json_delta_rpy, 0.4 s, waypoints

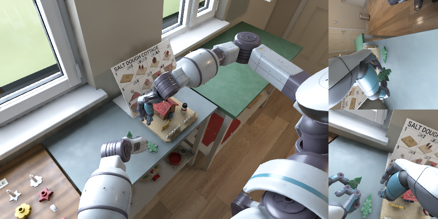R 689 108 127, -21 22 -95, 96 -15 -25, 20, tips 21 38 153, 30 78 154, 5 79 154. L 678 225 72, 74 -18 -65, 44 86 26, 21, tips 24 -29 133, 25 -87 135, 9 -55 83. Base. Camera 226 533 926, 42 -50 -75, -72 -69 6

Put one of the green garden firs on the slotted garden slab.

{"right": {"position": {"x": 25.4, "y": 23.6, "z": 24.0}, "rotation": {"roll": 12.8, "pitch": 8.8, "yaw": -7.3}, "thumb": {"thumb_x": 0.7, "thumb_y": -0.4, "thumb_z": -0.2}, "index": {"index_x": 0.0, "index_y": 0.9, "index_z": 0.7}, "middle": {"middle_x": 0.0, "middle_y": 0.1, "middle_z": 0.2}}, "left": {"position": {"x": 15.4, "y": 0.6, "z": 16.0}, "rotation": {"roll": 3.3, "pitch": -12.4, "yaw": -10.3}, "grip": 0.05, "thumb": {"thumb_x": -0.1, "thumb_y": -2.1, "thumb_z": -1.0}, "index": {"index_x": 0.6, "index_y": 4.0, "index_z": -1.5}, "middle": {"middle_x": 0.0, "middle_y": 0.0, "middle_z": -0.3}}, "base": {"forward": 0.0, "left": -0.2, "turn_left": 0.0}}
